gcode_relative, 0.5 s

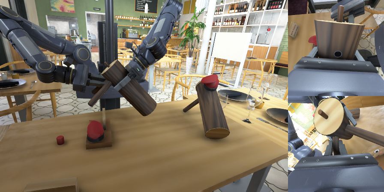R 417 -89 988, 9 97 -21, 82 -19 -53, 19. L 455 -45 986, -5 -74 -67, -99 12 -6, 90. Base. Camera 1088 -156 1188, -87 32 -36, 33 94 5

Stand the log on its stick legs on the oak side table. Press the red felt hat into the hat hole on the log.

T1 G91 G1 X-3.0 Y-3.2 Z-3.1 A0.0 B-0.1 C-0.3 S35.1
T2 G91 G1 X0.0 Y0.0 Z0.0 A0.0 B0.0 C0.0 S79.8
